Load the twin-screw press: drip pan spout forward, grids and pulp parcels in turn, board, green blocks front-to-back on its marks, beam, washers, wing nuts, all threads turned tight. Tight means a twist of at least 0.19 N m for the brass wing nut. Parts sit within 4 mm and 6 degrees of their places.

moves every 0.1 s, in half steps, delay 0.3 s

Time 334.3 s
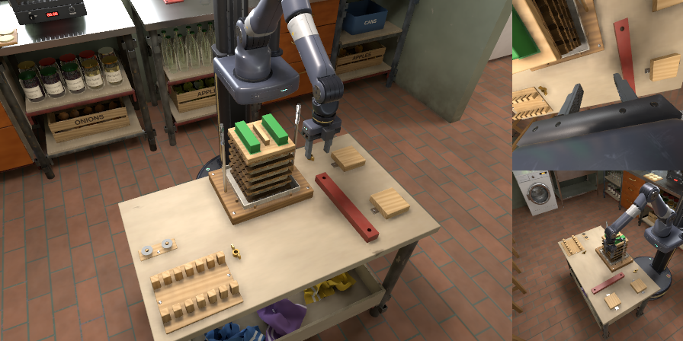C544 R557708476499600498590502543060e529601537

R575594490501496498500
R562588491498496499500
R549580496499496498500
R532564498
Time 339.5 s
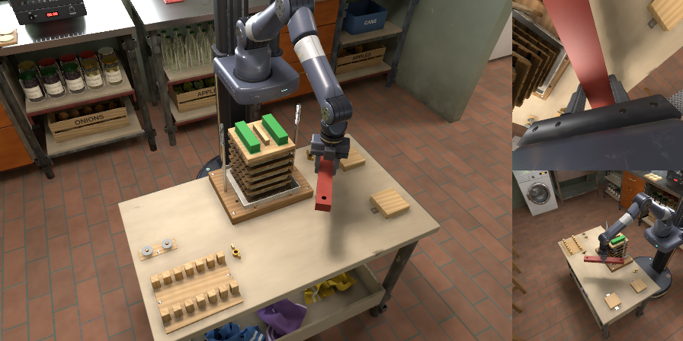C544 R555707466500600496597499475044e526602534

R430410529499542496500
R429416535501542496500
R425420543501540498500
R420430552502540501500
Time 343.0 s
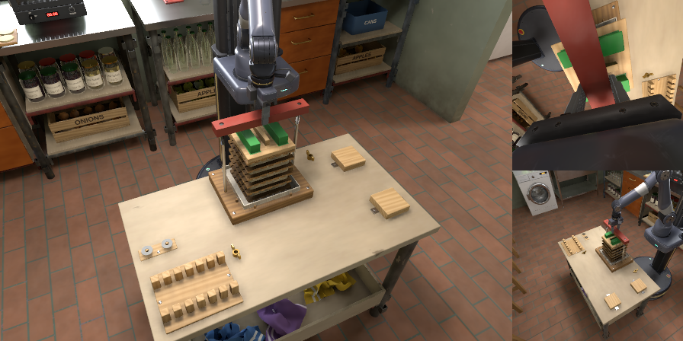C544 R507685495500600500543500410044e501576562

R499504502
hold
hold
R499500502500500500513
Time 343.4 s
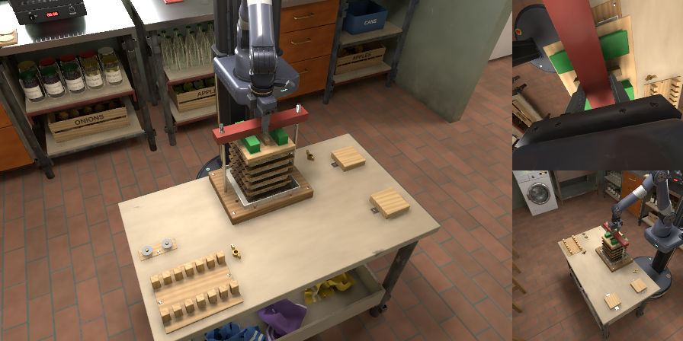C544 R507690495500600499543499410044e502577559

hold
hold
hold
hold
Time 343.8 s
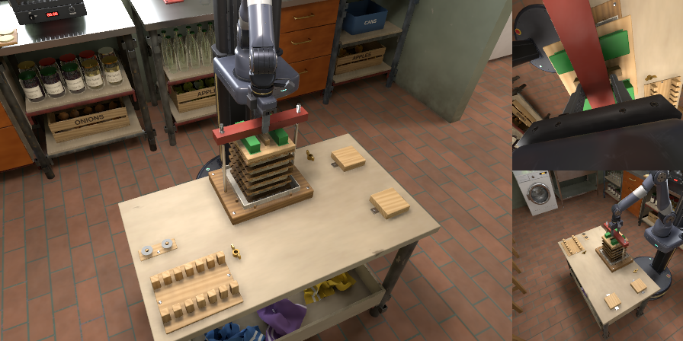C544 R507690495500600499543499410057e502577559

hold
R500492500
R500484500
R499472502
R499460502
R498454499
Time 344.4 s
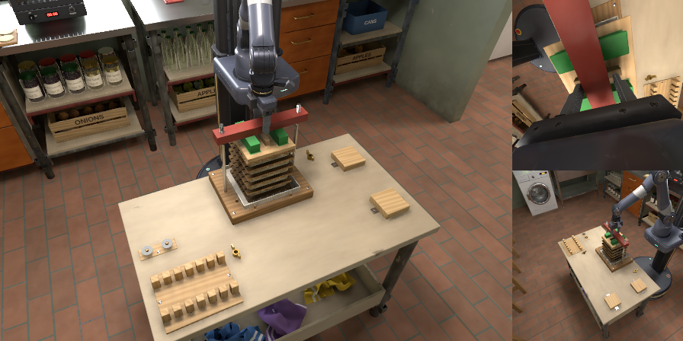C544 R507689495500600499543499410057e502576560

R498458499
R499468502
R499480502
hold
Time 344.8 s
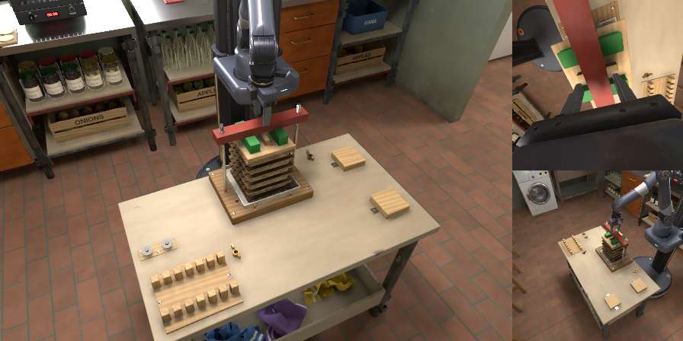C544 R507680495500600499543499410057e501574565

hold
hold
hold
hold
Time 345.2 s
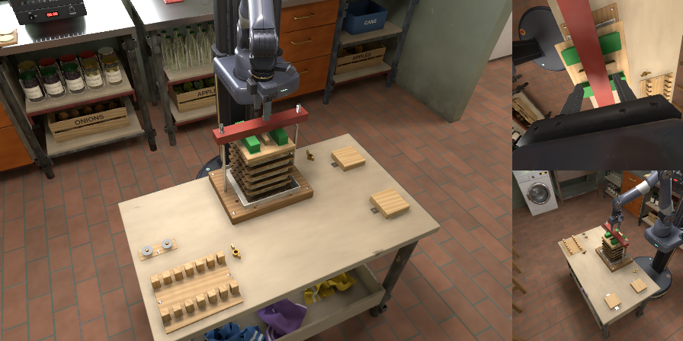C544 R507678495500600499543499410057e501574566

hold
R500500500
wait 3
B500498500
B500492500
B500483500
B500473500
B500464500
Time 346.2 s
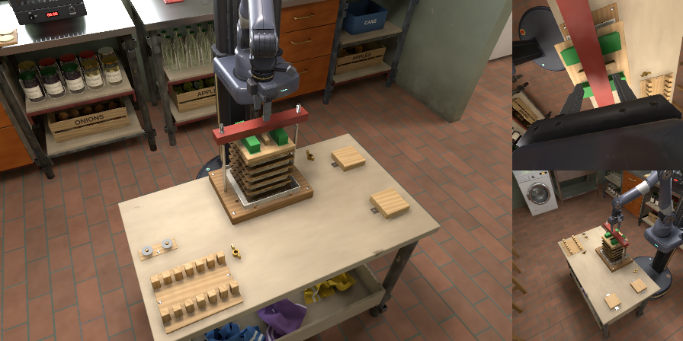C544 R507678494500600499543499410057e500574566

B500457500
B500451500
B500445500
B500440501
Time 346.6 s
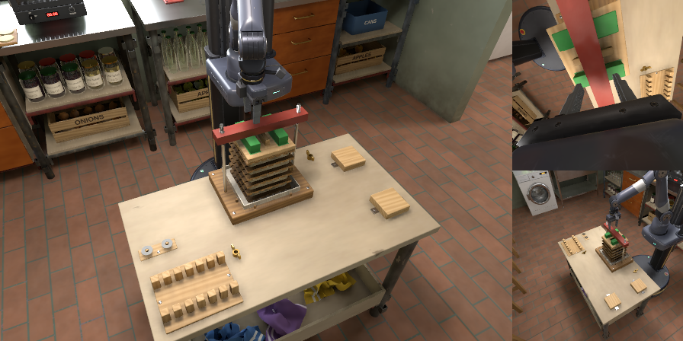C544 R493678488500600499543499410057e486574559

B500435501
B500433500
B500431500
B500431500
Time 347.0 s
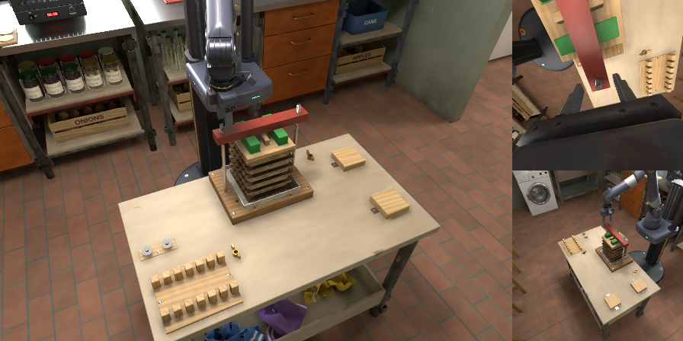C544 R473678478500600499543499410057e463574548

B500433500
B500435500
B500439500
B500443500
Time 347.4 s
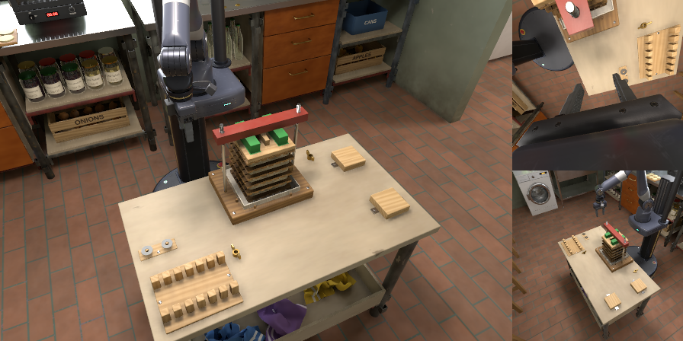C544 R445678465500600499543499410057e435574535

B500448500
B500456500
B500463500
B500471500
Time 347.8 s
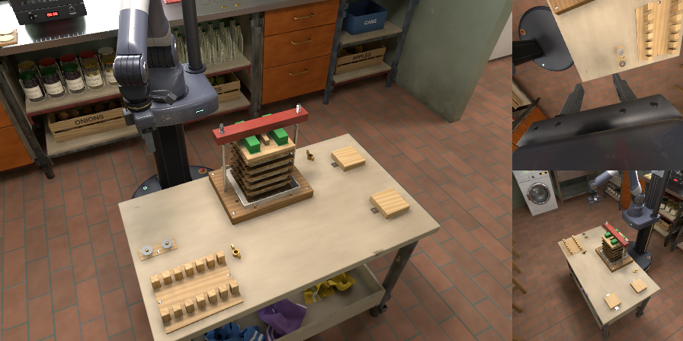C544 R421678454500600499543499410057e413574525

B500480501
B500490501
hold
hold
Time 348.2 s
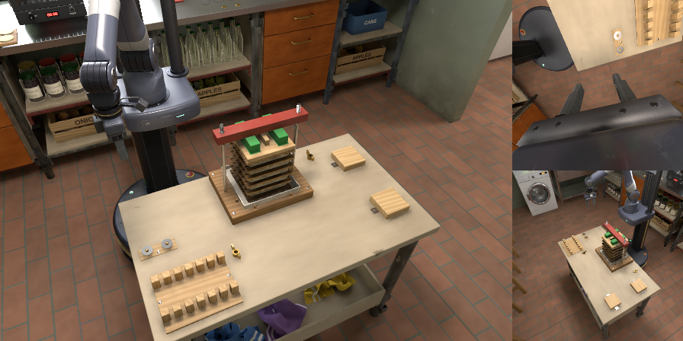C544 R407678447500600499543499410057e400574519

hold
hold
E501501
E509516
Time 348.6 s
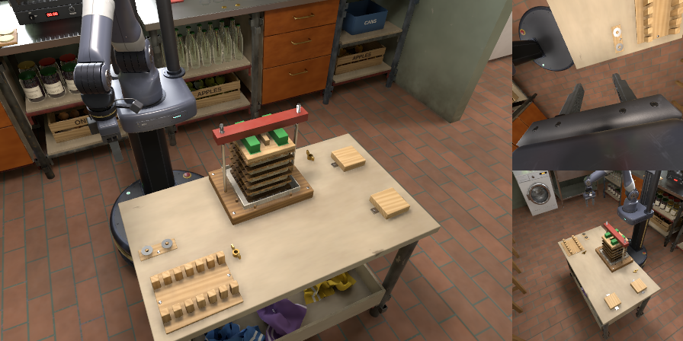C544 R407678447500600499543499410057e400574519

E525545
E544579
E558604
E564613
E558602
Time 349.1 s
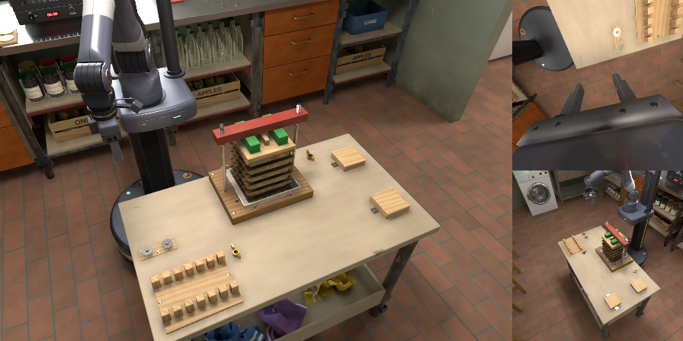C544 R406678447500600499543499410057e400574519

E542573
hold
hold
hold
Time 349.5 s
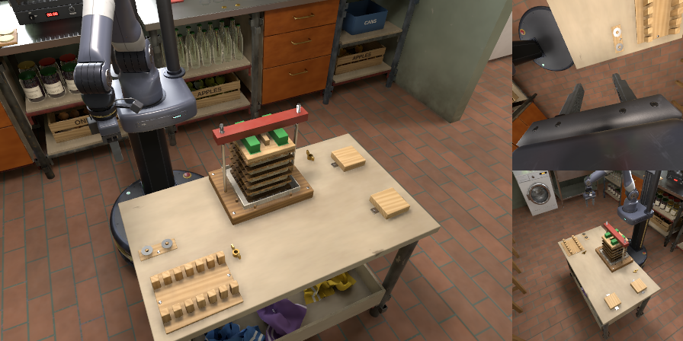C544 R406678447500600499543499410057e400574519

hold
hold
hold
hold
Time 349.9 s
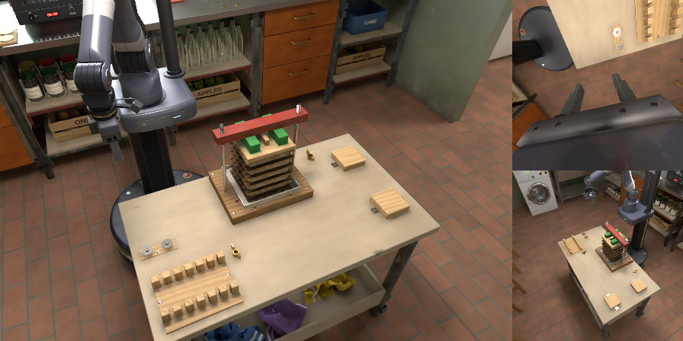C544 R406678447500600499543499410057e400574519

R501510496500496500500
R504524488503492500500
R509546477504484501500
R514568468504476501500
R517590460503470500500
R517604456504466498500
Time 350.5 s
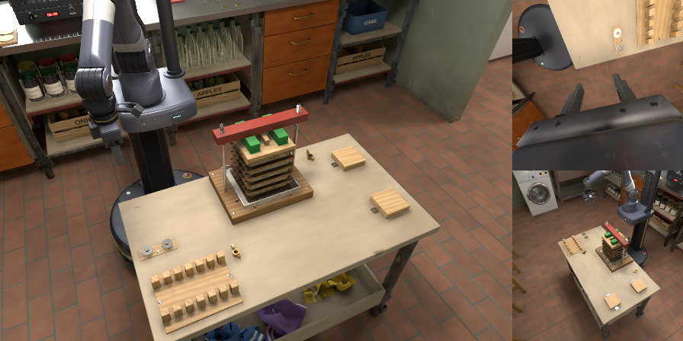C544 R407683444499600501549501413057e401576513

R519612454504462498500
R519616454500462497500
R520614455497462498500
R520612455496462499500
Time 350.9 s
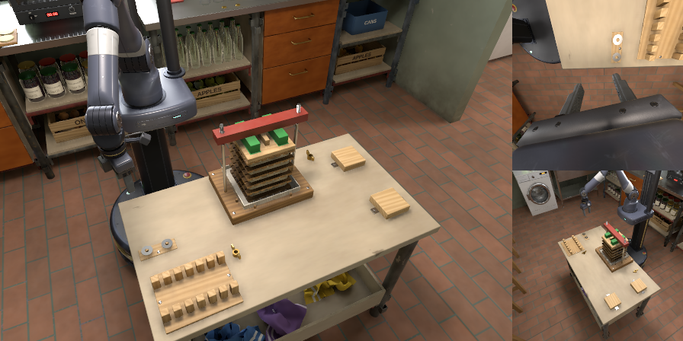C544 R412705434499600505569504428057e404589493

R519608460494464498500
R518604466494468498500
R510590475494476498500
R506578485496484499500
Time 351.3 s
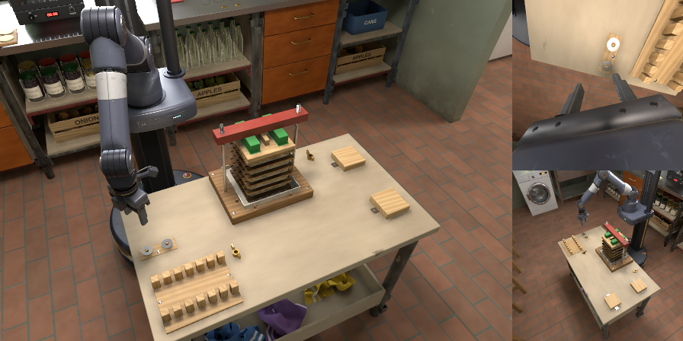C544 R416731425499600503587502451057e408608477

R503558492496492499500
R501540498
R500526500
R500514500
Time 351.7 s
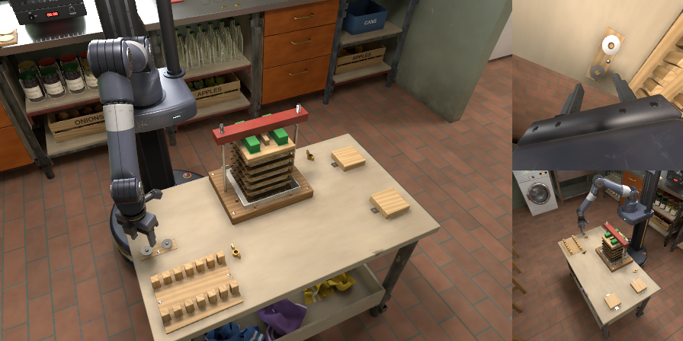C544 R418749421500600500593500463057e410621470

R499506502
hold
hold
hold
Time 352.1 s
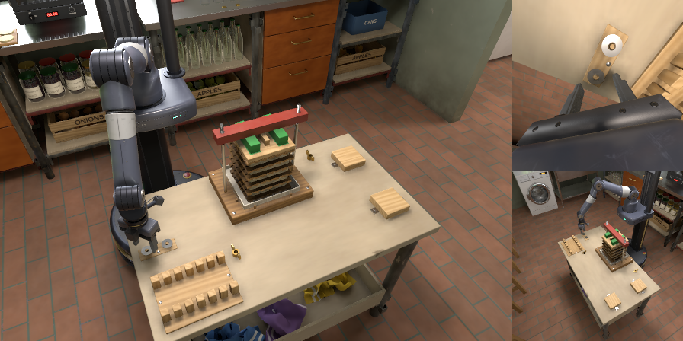C544 R418753420500600499593500463057e410624469

hold
hold
R500496503
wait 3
R499506502500500500493
R499514502
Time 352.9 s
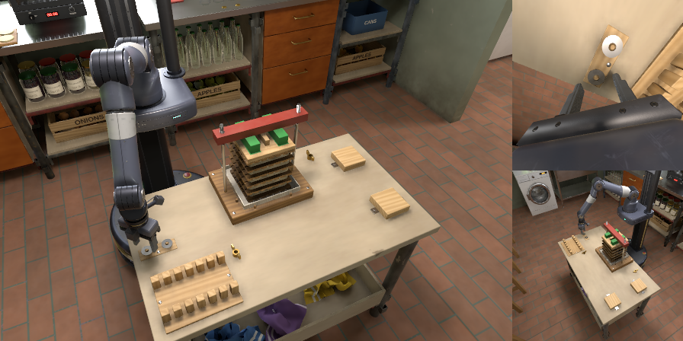C544 R418753421500600499593500463057e410624469

R498524503
R498528503
R498526503
R498518503500500500500
hold
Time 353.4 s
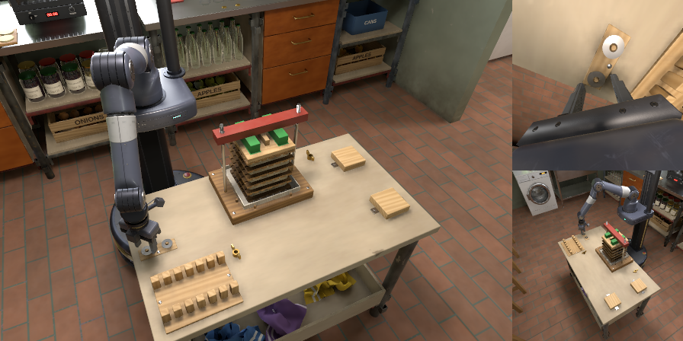C544 R418757421500600500593500463050e410628467

R499500502
hold
hold
R499500502500500500460
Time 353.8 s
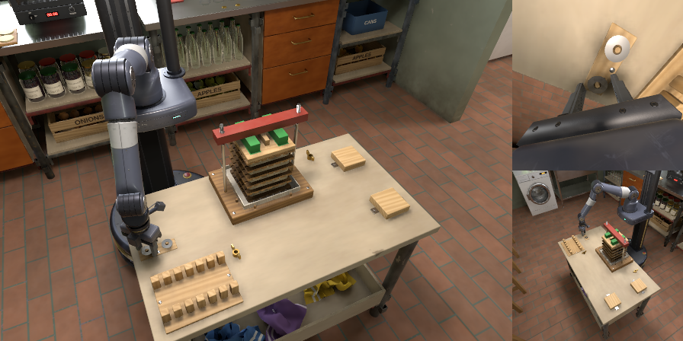C544 R418760421500600500593500463050e410630467

R499498502500500500460
R499498502500500500460
R500498503500500500463
hold
hold
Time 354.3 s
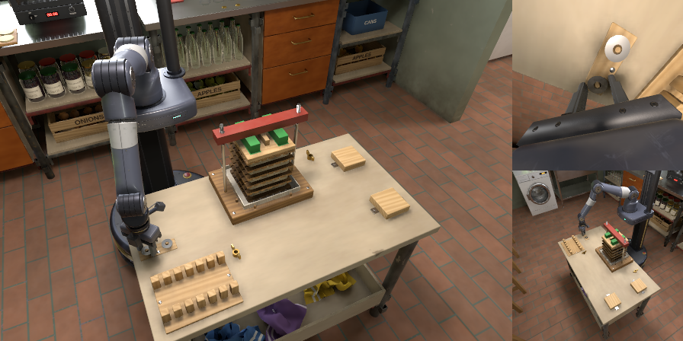C544 R418760421500600500593500463036e410630467

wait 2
R500496500
R498490499
R500480500
R500470503
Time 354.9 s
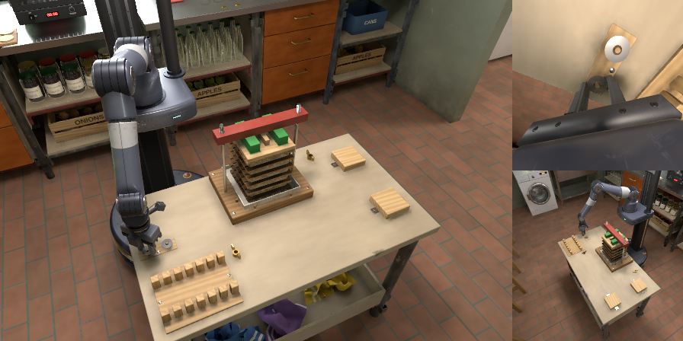C544 R418760421500600500593500463035e410630467

R510456507503498500500
R521442515506494499500
R536428526507488500500
R547418534510486500500
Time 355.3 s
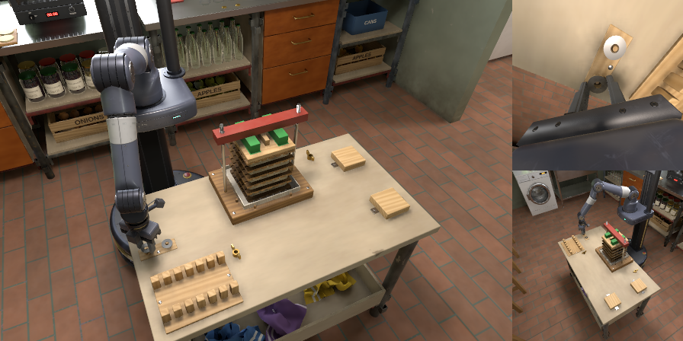C544 R419754422500600501593500463035e411625469

R558410542513482499500
R563406549513480499500
R564404554510478500500
R565404557509478501500
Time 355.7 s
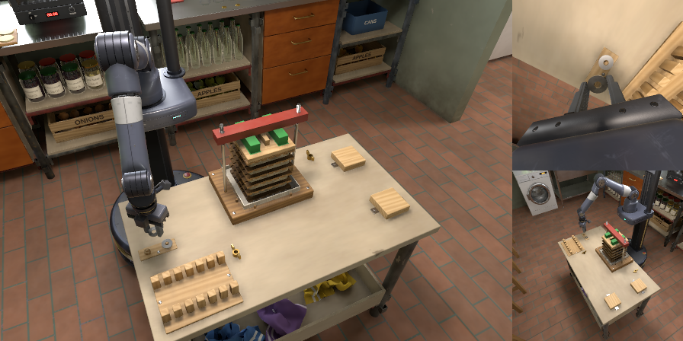C544 R429736428499600507596502474035e416612476

R564408554507478500500
R564408554503476500500
R563408556501476498500
R563408556498476499500
